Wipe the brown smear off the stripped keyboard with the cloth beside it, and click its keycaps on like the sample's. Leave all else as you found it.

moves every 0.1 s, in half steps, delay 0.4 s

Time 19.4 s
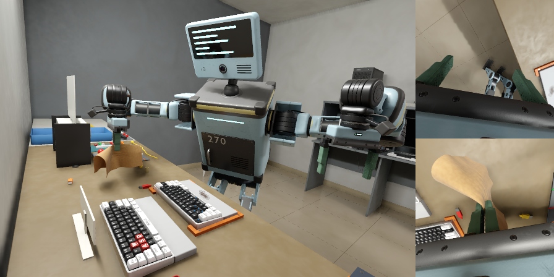C512 R414563456500600500440500580005e391525527 L596546387500600500400500508110e655517430

hold
hold
hold
hold
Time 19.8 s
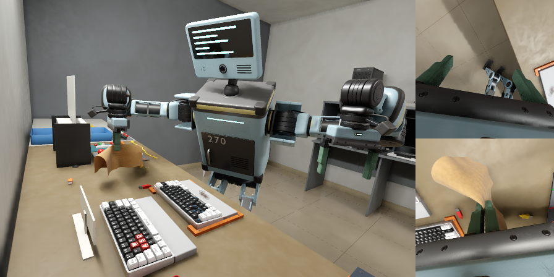C512 R414563456500600500440500580005e391525527 L596546387500600500400500508110e655517430

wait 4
R527500489
R555500479
R578498471
R594498466
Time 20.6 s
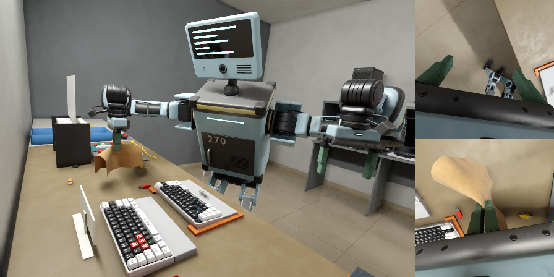C512 R414563456500600500440500580005e391525527 L596546387500600500400500508110e655517430

R599498463
R599498463e524496413
R601498463e528478414
R601500463e535474415
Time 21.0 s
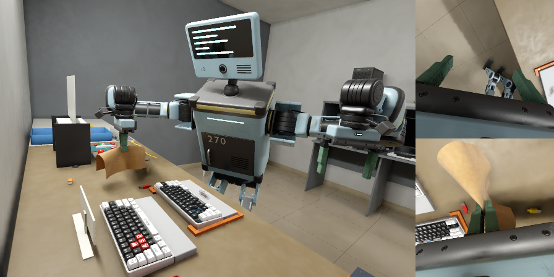C512 R424563452500600500440500580005e391526519 L596546387500600500400500508110e655517430

R601498463e544484412
R600498465500500498500e549496415
R600500465e557498416
R599498463e564494419
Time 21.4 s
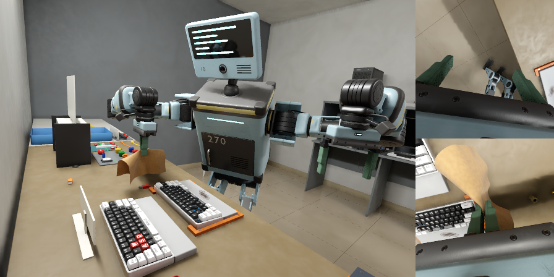C512 R447562444499600500440499580005e397525500 L596546387500600500400500508110e655517429

R601498463e572490421
R601498463
R601500463
R599506463
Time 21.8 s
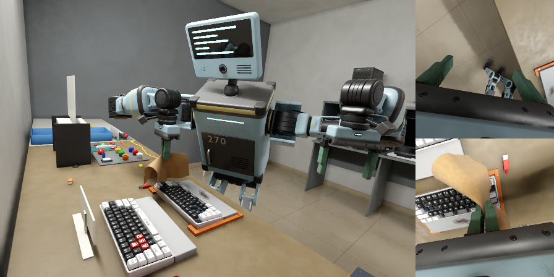C512 R469562436500600500440499580005e408522481 L596546387500600500400500508110e655517430

R592526467
R579550473500500498500
R554576481
R529590489
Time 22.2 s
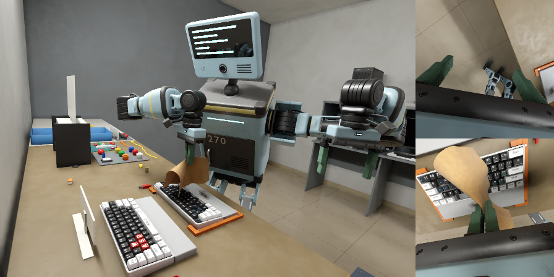C512 R491562428499600500440499580005e425521464 L596546387500600500400500508110e655517430

R510578496
R502558498
R500544498
R498534500
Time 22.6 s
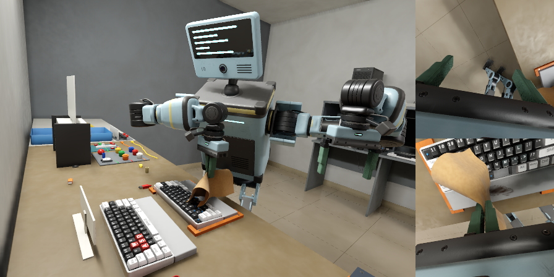C512 R509572422500600500440500580005e439526456 L597546387500600500400500508110e655517430

R498518500
hold
R498508500
hold
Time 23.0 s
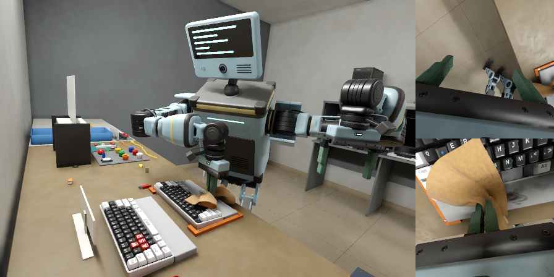C512 R510586421500600500440500580005e441533456 L596546387500600500400500508110e655517430

hold
hold
R485506519
R472508539
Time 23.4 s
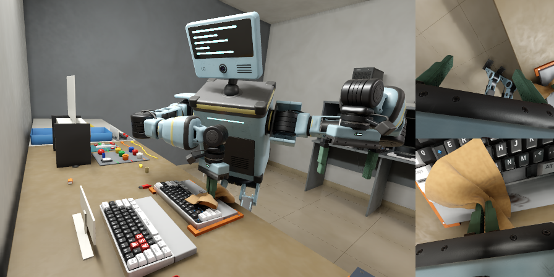C512 R510588421500600500440501580005e441534456 L597546387500600500400500508110e655517430

R462508553
R457508560
R454508562
R460508555
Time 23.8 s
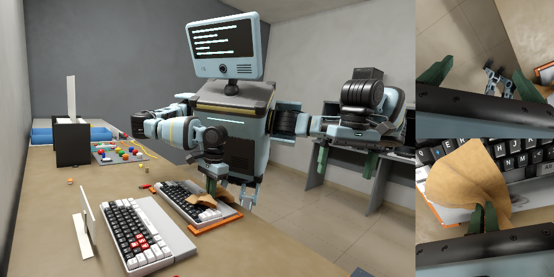C512 R510588422500600500440501580005e439535457 L597546387500600500400500508110e655517430

R489508518
R522508476
R540506451
R546506446
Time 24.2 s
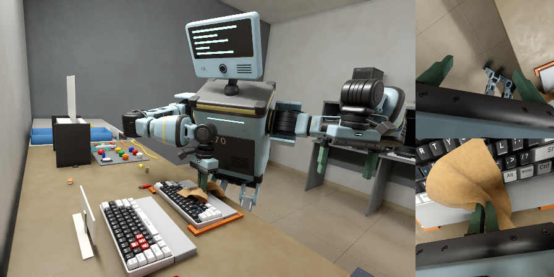C512 R501589434501600499440501580005e428535463 L597546387500600500400500508110e655517430

R539508453
R527506467
R499506504
R474508539
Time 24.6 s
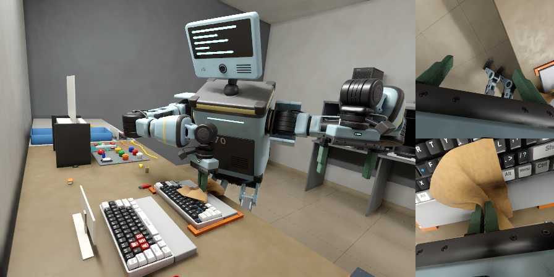C512 R503589432500600500440500580005e432535461 L596546387500600500400500508110e655517430

R459508558
R456504562e448496531
R459492556
R463472545
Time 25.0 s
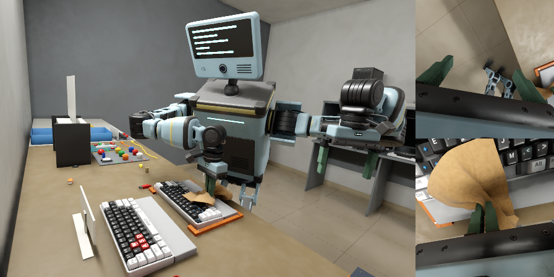C512 R508589426500600500440500580005e437535458 L597546387500600500400500508110e655517430

R469438532
R471408523500500502500
R464404528
R456416540
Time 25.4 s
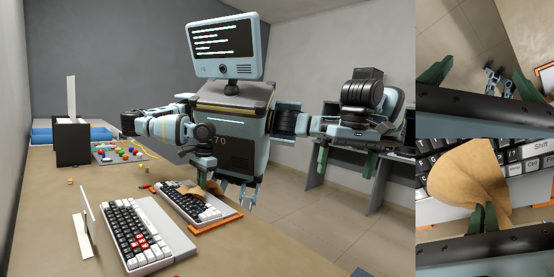C512 R501588437501600499440501580005e427534464 L596546387500600500400500508110e655517430

R456440542
R463462534
R479482520
hold
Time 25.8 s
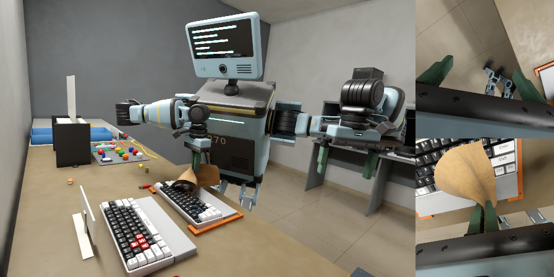C512 R493571445500600499440500580005e420525468 L597546387500600500400500508110e655517430

R500500500
hold
hold
hold
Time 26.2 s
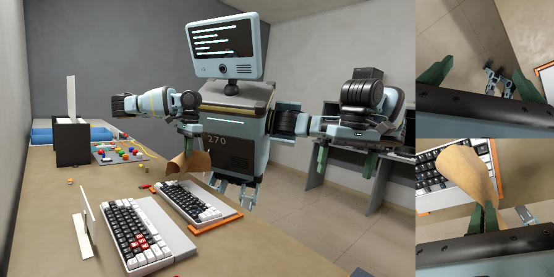C512 R485561452500600500440500580005e413520475 L596546387500600500400500508110e655517430

hold
hold
hold
hold
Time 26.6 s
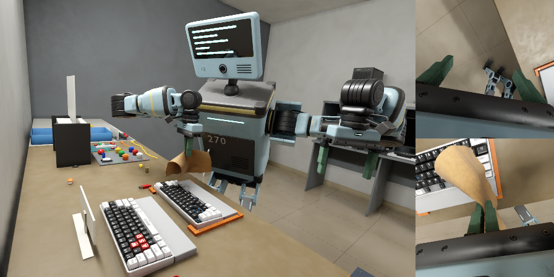C512 R485561452500600500440500580005e413520475 L596546387500600500400500508110e655517430

hold
hold
hold
hold
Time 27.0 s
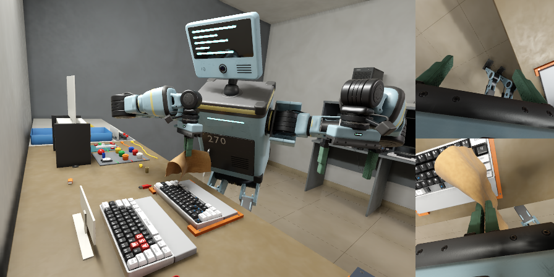C512 R485561452500600500440500580005e413520475 L596546387500600500400500508110e655517430

hold
hold
hold
hold
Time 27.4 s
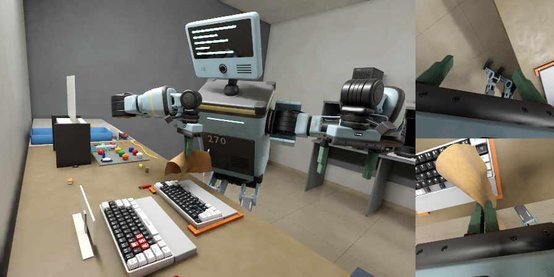C512 R485561452500600500440500580005e413520475 L596546387500600500400500508110e655517430

hold
hold
hold
R471500497
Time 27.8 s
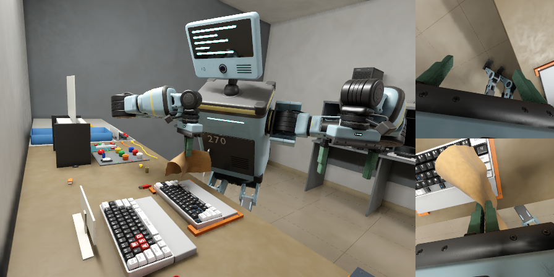C512 R485561452500600500440500580005e413520475 L596546387500600500400500508110e655517430

R440500494
R413502490e448504567
R397502489e446500580
R391500488
R391500488
